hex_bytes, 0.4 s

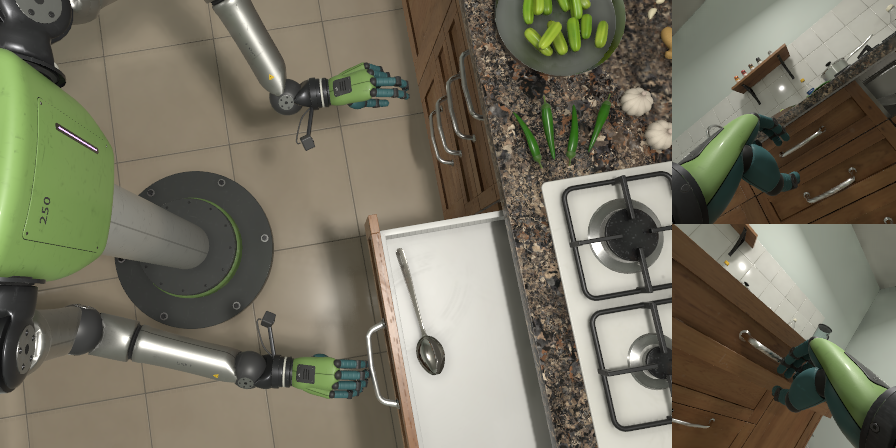R 45 1181 -140, 80 60 -4, 60 -80 -4, 20, tips 15 29 124, 21 64 125, 4 64 125, -12 65 122, -28 67 109. L 119 1140 414, 83 56 8, -55 83 -7, 50, tips 15 -14 124, 24 -79 125, 6 -79 125, -10 -40 66, -22 -39 60. Camera 1196, 0 99 13, 100 0 0

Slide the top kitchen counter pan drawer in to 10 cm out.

907AAABB57A384D7C5C6480080080080080D8088008008008008008008008008007FE8027F88008018017A4800800800800800800800800800800800800800800800
